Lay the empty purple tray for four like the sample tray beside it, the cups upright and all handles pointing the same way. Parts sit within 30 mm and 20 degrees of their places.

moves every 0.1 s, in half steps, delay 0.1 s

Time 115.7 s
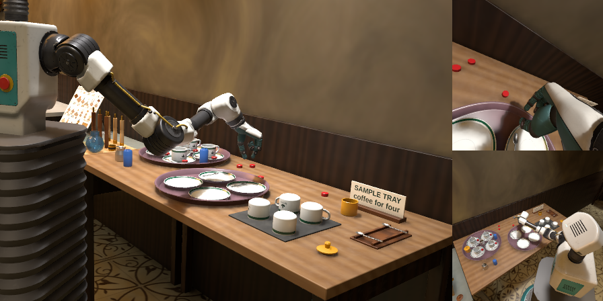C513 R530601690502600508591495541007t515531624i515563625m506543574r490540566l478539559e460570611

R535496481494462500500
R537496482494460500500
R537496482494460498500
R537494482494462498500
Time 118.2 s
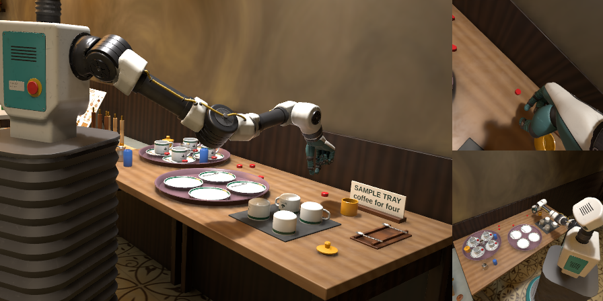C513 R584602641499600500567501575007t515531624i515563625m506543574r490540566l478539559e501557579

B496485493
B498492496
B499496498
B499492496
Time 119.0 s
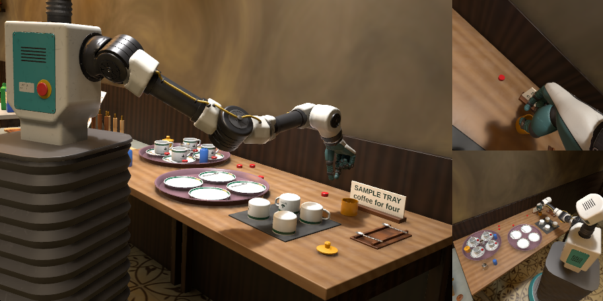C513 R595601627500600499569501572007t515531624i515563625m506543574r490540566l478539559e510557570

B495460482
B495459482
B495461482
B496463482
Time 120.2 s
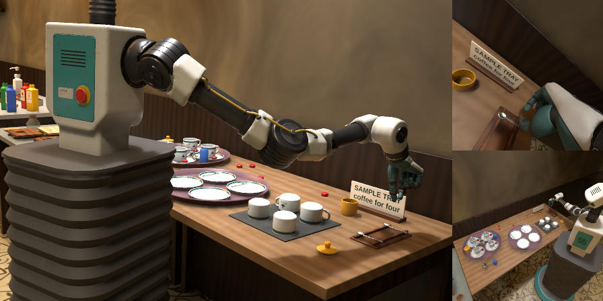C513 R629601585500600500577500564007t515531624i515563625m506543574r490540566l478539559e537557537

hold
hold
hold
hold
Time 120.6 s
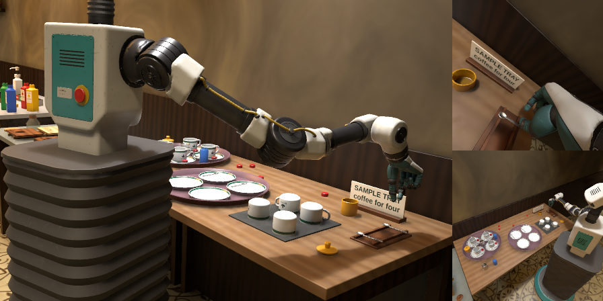C513 R629602585499600500577501564007t515531624i515563625m506543574r490540566l478539559e537557538

hold
hold
R499526498
R499558496
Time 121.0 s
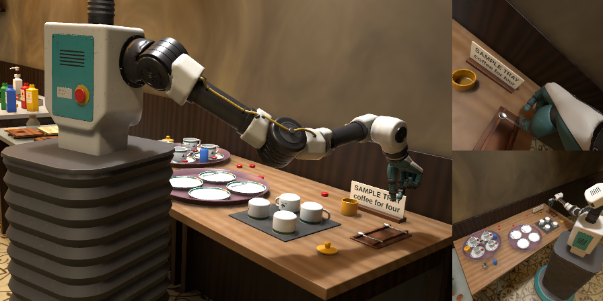C513 R629601585500600500577500564007t515531624i515563625m506543574r490540566l478539559e537557538

R499572498
R499560498501500498500
R496536499
hold
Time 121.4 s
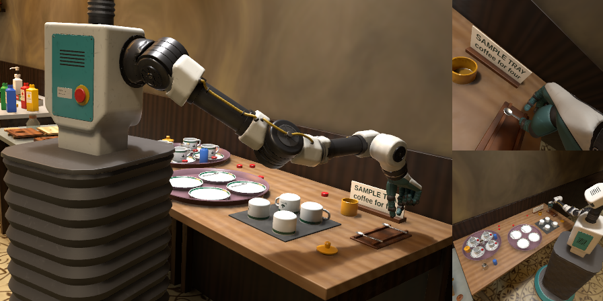C513 R629615584499600500577500564007t515531624i515563625m506543574r490540566l478539559e535559543

hold
hold
hold
hold
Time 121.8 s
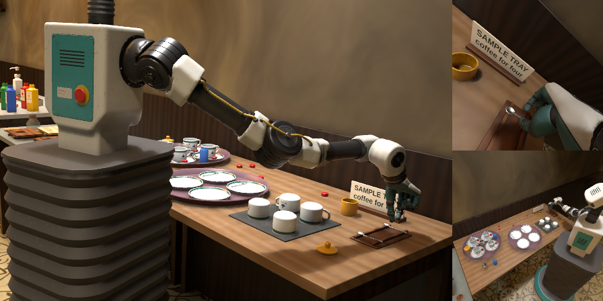C513 R629617584500600500577500564007t515531624i515563625m506543574r490540566l478539559e535560544

R496494499
R495494496
hold
R494494498
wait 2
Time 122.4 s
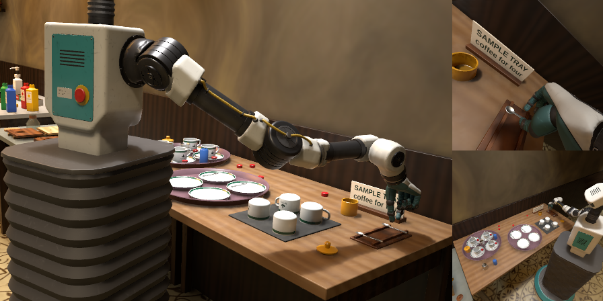C513 R629617584500600500577500564007t515531624i515563625m506543574r490540566l478539559e535560543

R498518499500502500500
R498540501t500505500i500496500
R495540503
R493522502i500496500
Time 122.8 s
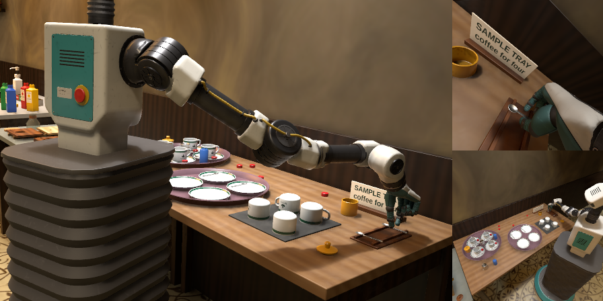C513 R629623584499600500578500563004t515533624i516561625m506543574r490540566l478539559e535560547

Rt500504500i500495500
Rt500504500
R494496498t500504500i501495500
Rt500504500i501495500
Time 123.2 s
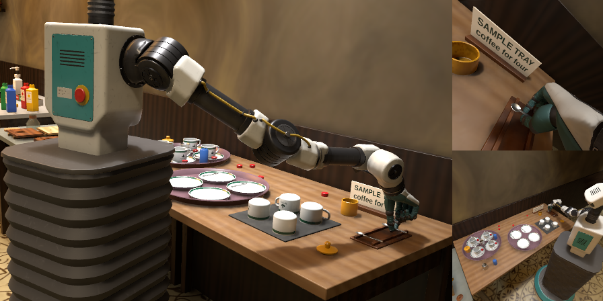C513 R629625585500600500578500563000t515538624i516556626m506543574r490540566l478539559e535560549

Rt501503499i501496499l501500500
Rt501507497i501493497m500500497r500500497l501501498
R494494498
R494478498t500509497i501491497m500500497r500500497l501500497
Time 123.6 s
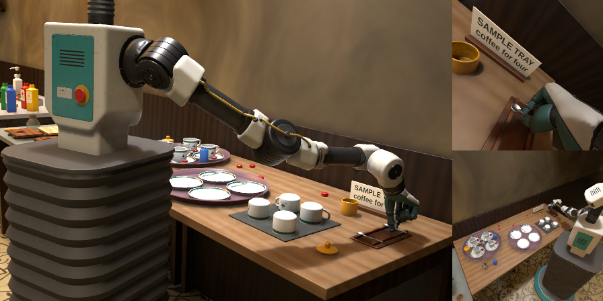C513 R629625585500600500578500563000t515539624i516555626m506543572r490541564l479539558e535559549

R496454499m500500497r500500497l500500498
R496422499m500500497l500500498
R494402498501502498500t501508498m500500497r500500497l500500498
R487406502500508500500
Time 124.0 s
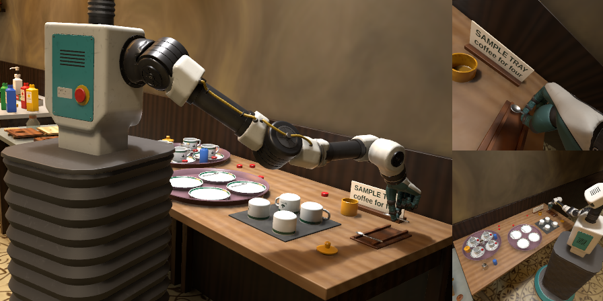C513 R629614585500600500578500563000t514539624i516554626m506543569r490540561l479540555e535560544

R479426508500516500500m500500497r500501498l501501498
R471456514500524500500
R465480519500532500500
R462492522499536502500m500501499r500501499l500501499
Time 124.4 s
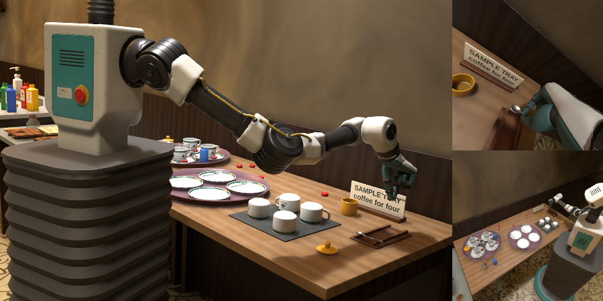C513 R625601587501600500585500552000t514539624i516554626m506544566r490541559l479541553e534560535

R459496523500538500500
R460496521500538500500
R460496521500538500500
R460496521500538500500
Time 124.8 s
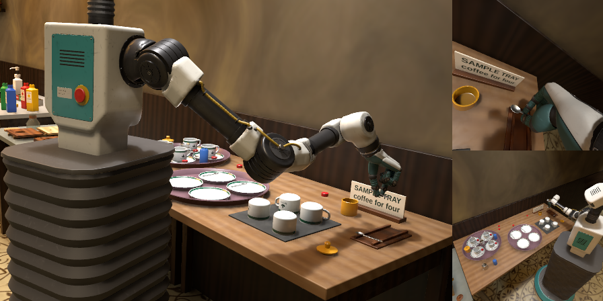C513 R617601591500600500596500526000t514539624i516554626m506544565r490542558l479541552e530567536

R459498523500538500500
R459496523500536500500
R459496523500536500500t502509497
R458496521499538502500
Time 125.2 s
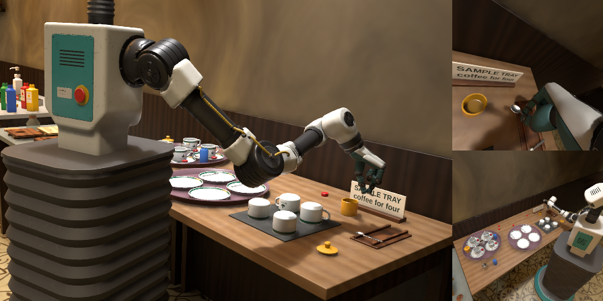C513 R609601596500600500600500499000t514539624i516554626m506544565r490542558l479541552e525573544

R460496521499538502500
R460496521500538500500
R459498523498538499500
R460498521498538499500
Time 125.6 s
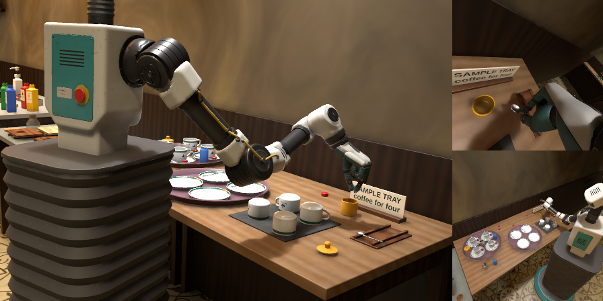C513 R600601601500600500595500468000t515539624i516555626m506544565r490542558l479541552e518577558

R459496523500538500500
R458496521500538500500
R461494519500536500500
R475496513500522500500
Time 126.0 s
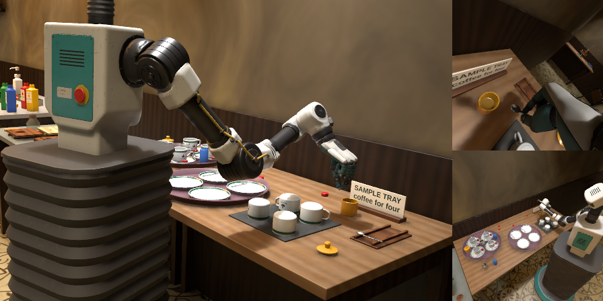C513 R593601606500600500584500446000t515539624i516555626m506544565r490542558l479541552e515577566

hold
hold
hold
hold
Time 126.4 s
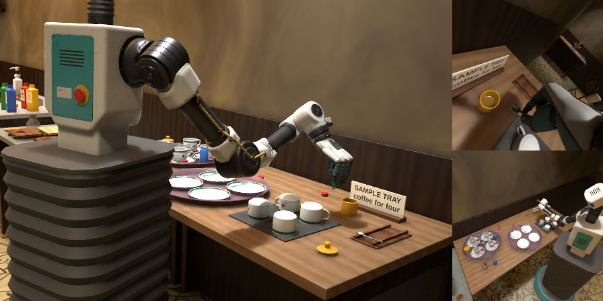C513 R591601607500600500580500441000t515539624i516555626m506544565r490542558l479541552e513577570

hold
hold
R498498499
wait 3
B500503499
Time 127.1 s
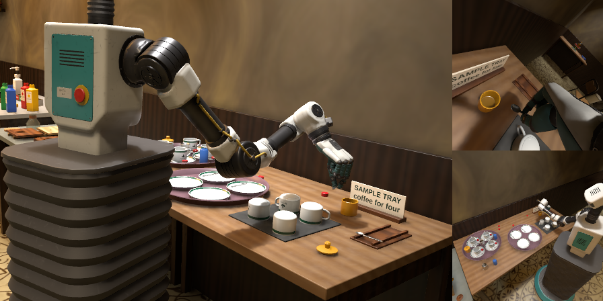C513 R591601607500600500581500441000t515539624i516555626m506544565r490542558l479541552e513577570

Rt502508498 B501511497
B502523494
B503535491
R490492505498500499500 B504545488
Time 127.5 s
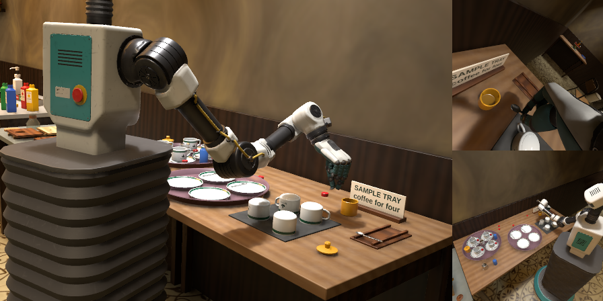C513 R589602607500600500580500440000t515539625i516554626m506544565r490542558l479541552e509577572

B506554486
B506560485
B506562484
B507562484
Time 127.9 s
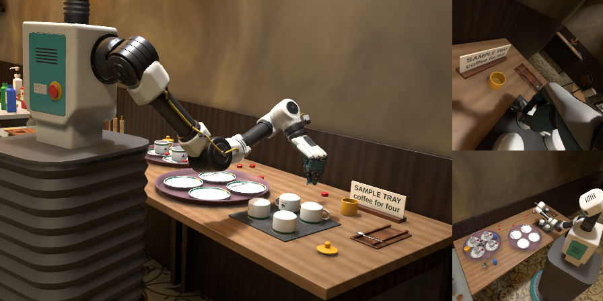C513 R568601617500600499577500436000t515539625i516554626m506544565r490542558l479541552e486577586

B507562483
B506558484
B505553486
B504545489
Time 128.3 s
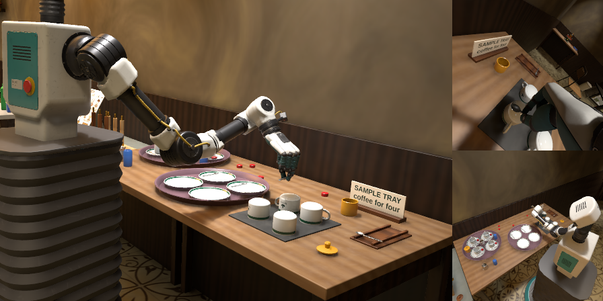C513 R552601624500600499574500433000t515539625i516554626m506544565r490542558l479541552e471577596

B503535491
B502523494
B501511497
B500506498
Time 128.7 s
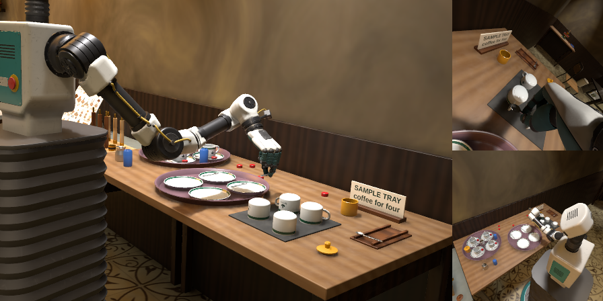C513 R540601630500600499572499431000t515539625i516554626m506544565r490542558l479541552e459577603

B499511497
B499523494
B499536491
B499546488
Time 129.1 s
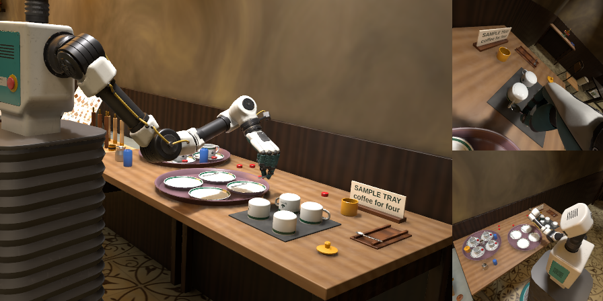C513 R538602630499600500571501430000t515539625i516554626m506544565r490542558l479541552e454577606

B499553487
B499559485
B498562484
B498562483
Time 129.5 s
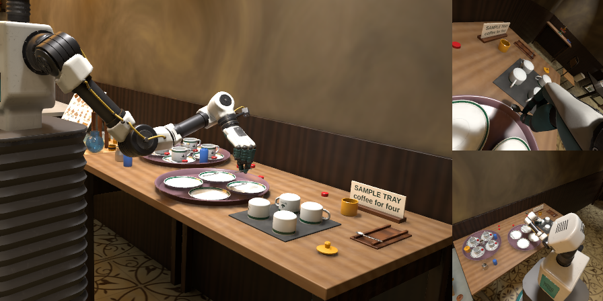C513 R519601639500600499569500427000t515539625i516554626m506544565r490542558l479541552e436577617

B498560484
B499557485
B499552487
B499543489
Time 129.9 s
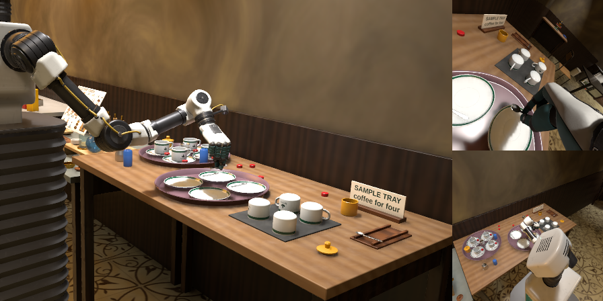C513 R499601647500600499565500424000t515539625i516554626m506544565r490542558l479541552e415577629

B499534491
B499524494
B499511497
hold
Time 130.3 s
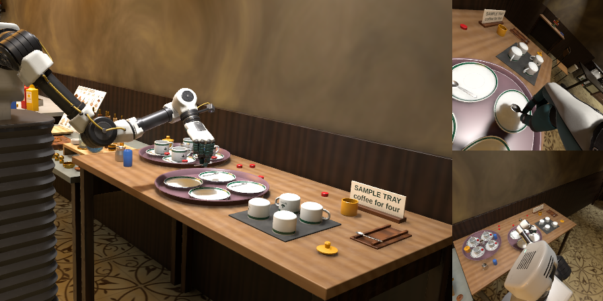C513 R488601653500600499563499422000t515539625i516554626m506544565r490542558l479541552e404577637

hold
hold
hold
hold
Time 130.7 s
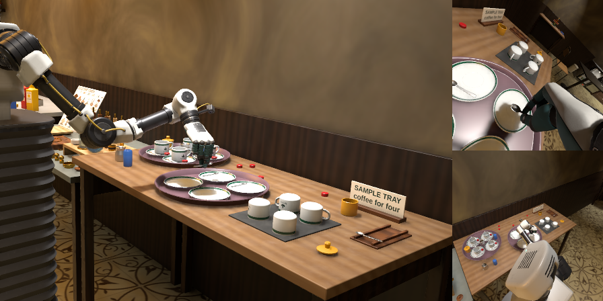C513 R488602652499600500563500422000t515539625i516554626m506544565r490542558l479541552e403577637

hold
hold
hold
hold
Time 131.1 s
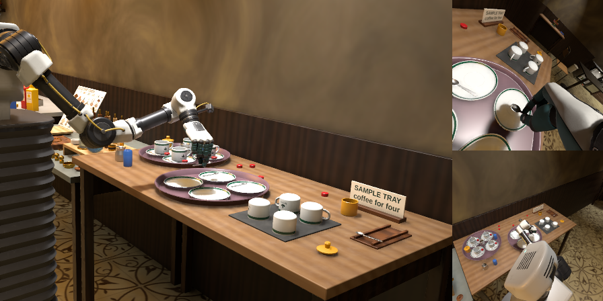C513 R487601653500600499563500422000t515539625i516554626m506544565r490542558l479541552e403577638

hold
R499528502
R501558502501498498500
R499572502
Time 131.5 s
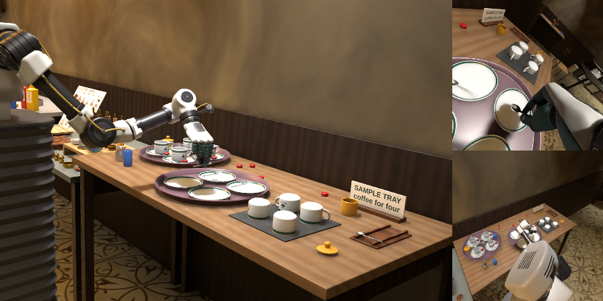C513 R488604653500600499563500422000t515539625i516554626m506544565r490542558l479541552e403577638

R500562500
R498552499
R496540501
R496528501
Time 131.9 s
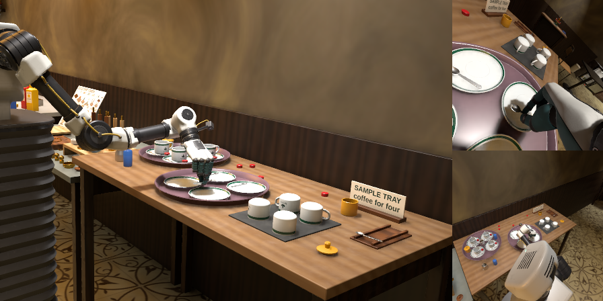C513 R488619653500600500563500423000t515539625i516554626m506544565r490542558l479541552e399580638

R498518499
R498508499
hold
hold
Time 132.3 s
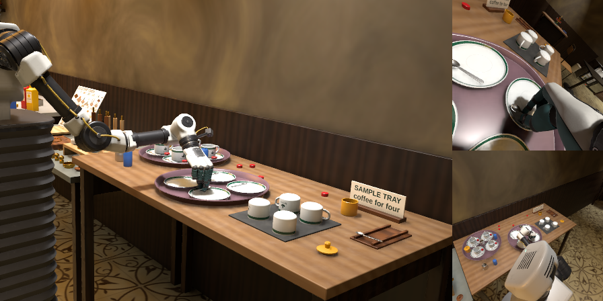C513 R488623653500600500563500423000t515539625i516554626m506544565r490542558l479541552e399580638

Rt501507498i501494498
Rt500502499i500498499
Rt500499500i500501500
Rt500497500i500503500
Rt500495500i499505500
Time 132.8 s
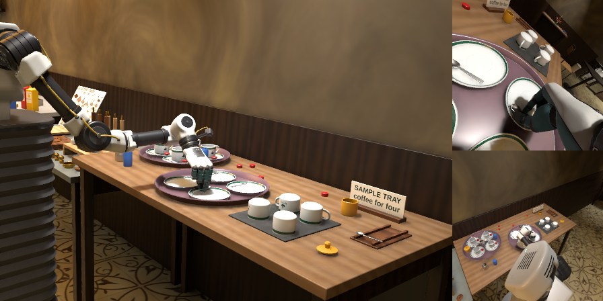C513 R488623653500600500563500423000t515538625i516555626m506545565r490542558l479541552e399580638

Rt500493500i499507500m500499503r500500502l500498502
Ri499506500m500499505l500499504
Rt500495500i499505500m500500504r500498506
R498492499t500498500m500501504r500499505l500500503
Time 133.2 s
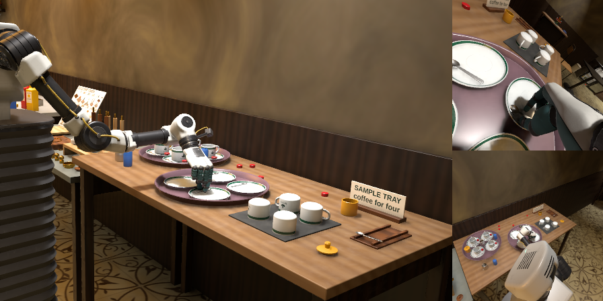C513 R488623653500600500563500423005t515532625i515561625m506544569r490542560l478540555e399580638

R498472499t500499500m500500502r500499505
R498448501i500499500m500500502l500500502
R498418499t500502500i500498500m500500502
R499402498500496500500t500499500i500499500m500500502l500500501
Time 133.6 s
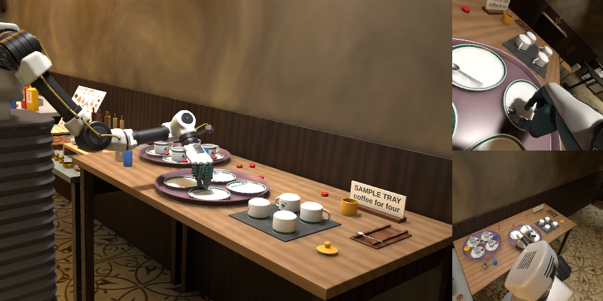C513 R488618653500600500563500423008t515531624i515563626m506544571r490540565l478540558e400580637

R506416494498488501500t500499500
R512444489496480501500t500499500m500500501
R518472482496470501500l501499501
R521488479494464500500m500500501
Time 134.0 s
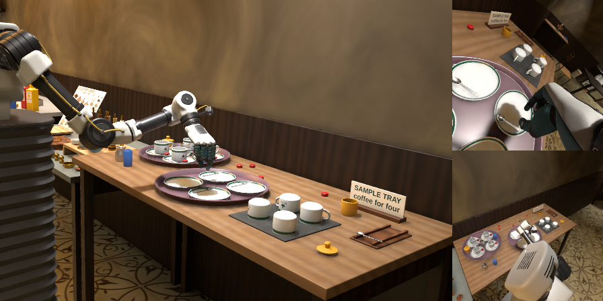C513 R490602652500600498569499428008t515531624i515562626m506544573r490540566l478540558e403577635

R523496478494462500500
R523496478494462500500
R522496477494462500500
R523496478494462500500
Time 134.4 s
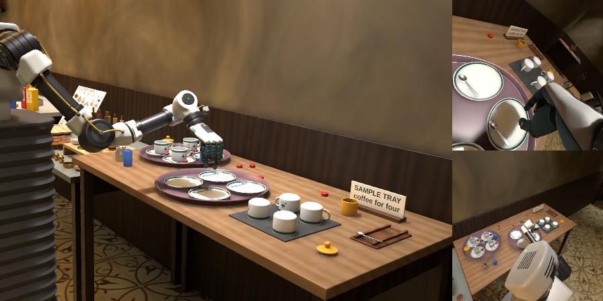C513 R496602646500600493588496452008t515531624i515562626m506544574r490540566l479539559e405577625

R523496478494462500500
R523496478494462498500
R521496479494462498500
R522496477494462500500
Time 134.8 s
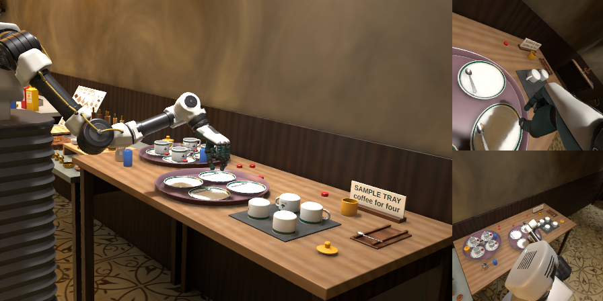C513 R501601642503599489597495476008t515531624i515562626m506544574r490540566l479539559e406576618

R522496477494462500500
R522496477494460500500
R522496477494460500500
R524496476494462500500
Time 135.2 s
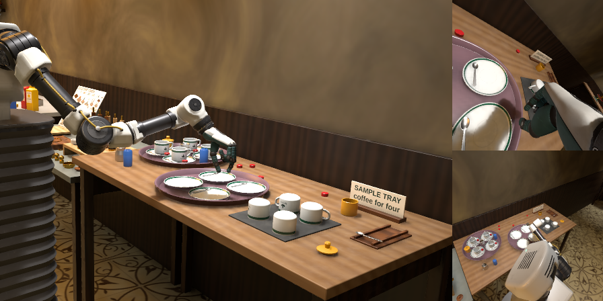C513 R507602637506599485600495508008t515531624i515562626m506544574r490540566l479539559e408572608

R522496477494462498500
R522494477494462498500
R522496477494462500500
R523496478494462500500
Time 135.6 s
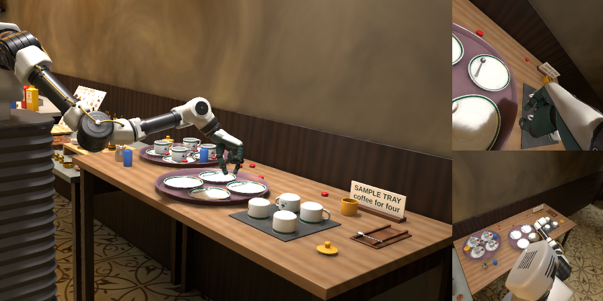C513 R512602632510598483595496532008t515531624i515562626m506544574r490540566l479539559e410568603

R522496477494462500500
R522496477494462500500
R522494475494462500500
R519494479494464500500
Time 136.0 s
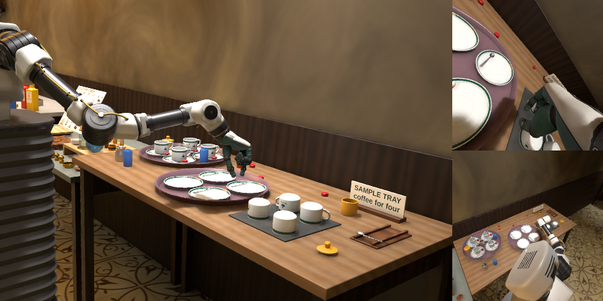C513 R517602627515597482582499558008t515531624i515562626m506544574r490540566l479539559e414562601

R512494487496476499500
hold
hold
hold
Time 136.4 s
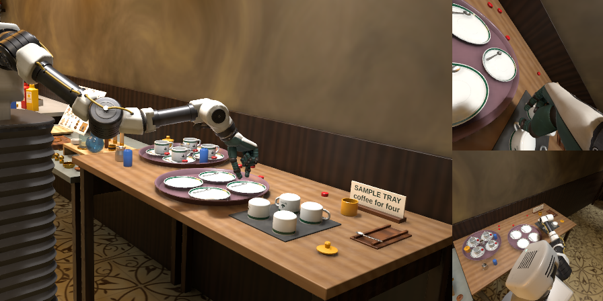C513 R521602624518597482571500571008t515531624i515562626m506544574r490540566l479539559e417558603

hold
hold
B501497500
B502491500
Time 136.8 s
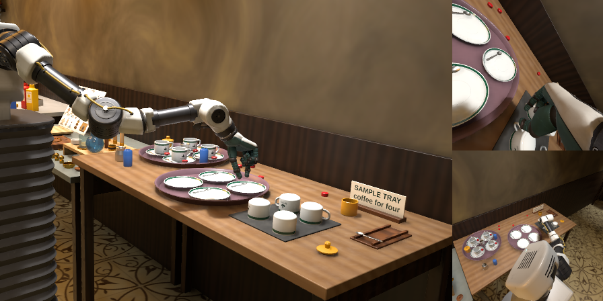C513 R521601624518597482571500571008t515531624i515562626m506544574r490540566l479539559e417558603

B503484500
B504477500
B506471500
B507465500
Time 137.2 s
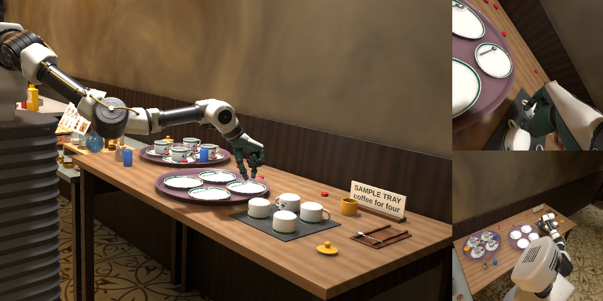C513 R529601619518597482571500571008t515531624i515562626m506544574r490540566l479539559e426558597

B508461500
B508457500
B509453499
B510449499
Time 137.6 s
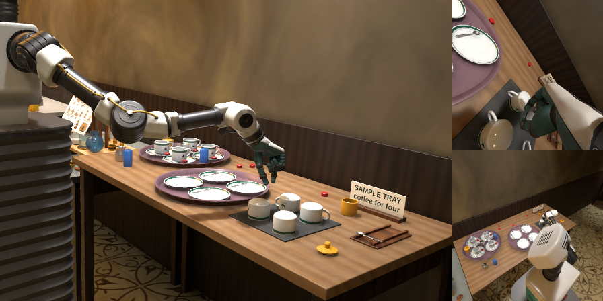C513 R542602610518597482571500571008t515531624i515562626m506544574r490540566l479539559e437558589

B511446500
B511445500
B511445500
B511444500
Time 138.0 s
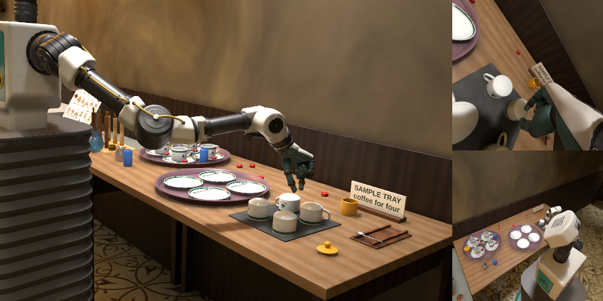C513 R562602595518597482571500571008t515531624i515562626m506544574r490540566l479539559e456558576

B511445500
B510447499
B510449499
B510453500
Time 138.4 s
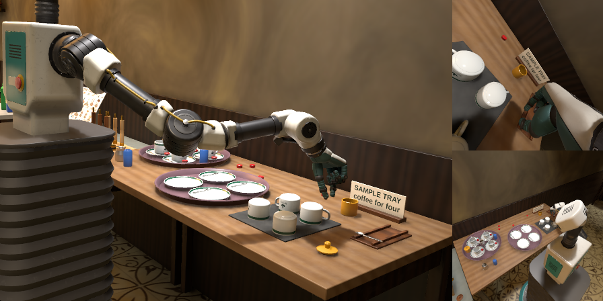C513 R582602581518597482571500571008t515531624i515562626m506544574r490540566l479539559e476559562

B509456500
B507461500
B507466500
B506472500
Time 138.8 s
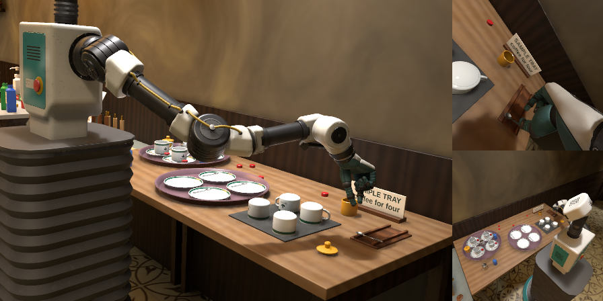C513 R598602571518597482571500571008t515531624i515562626m506544574r490540566l479539559e492559550

B504478500
B503484500
B502491500
hold
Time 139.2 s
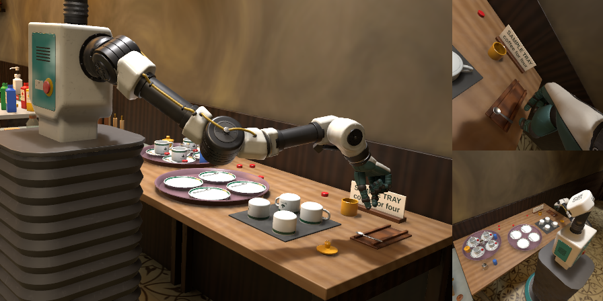C513 R605602566518597482571500570008t515531624i515562626m506544574r490540566l479539559e501559544

hold
hold
hold
hold
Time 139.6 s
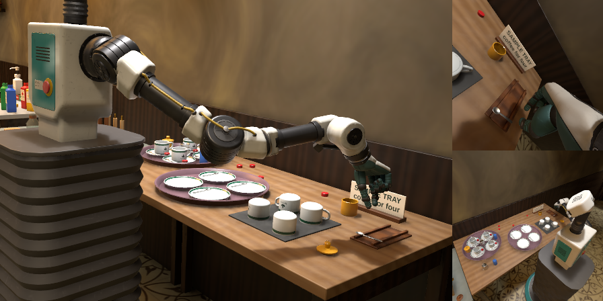C513 R605601566518597482571500571008t515531624i515562626m506544574r490540566l479539559e502559544

hold
hold
hold
hold
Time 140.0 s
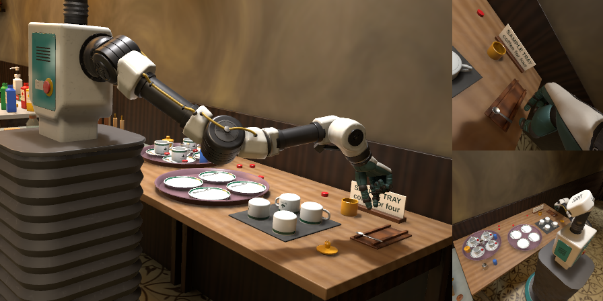C513 R605602566518597482571500570008t515531624i515562626m506544574r490540566l479539559e502559544

R496526501
R496558501
R495570503
R498560501
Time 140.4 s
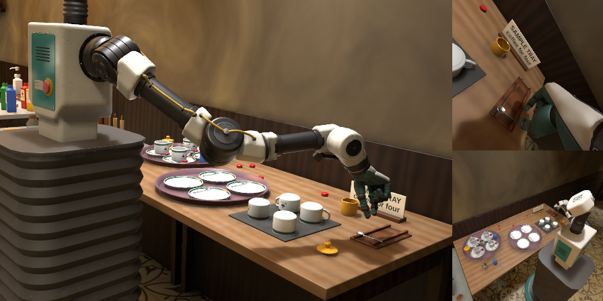C513 R605610566518597482571500570008t515531624i515562626m506544574r490540566l479539559e501560546

R496534501499498498500
hold
R496494499
hold
